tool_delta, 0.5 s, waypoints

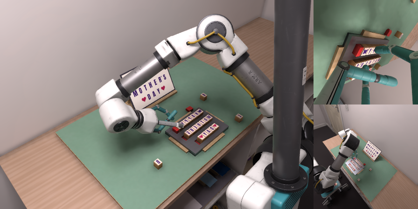R 61 717 698, 61 62 49, 49 -78 38, 58, tips 0 53 154, 23 13 199, -23 13 200. Base. Camera 780, 0 66 75, 100 0 0

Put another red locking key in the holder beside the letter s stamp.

R550562563527424578501t500499501i500500500m500500500 B500500500
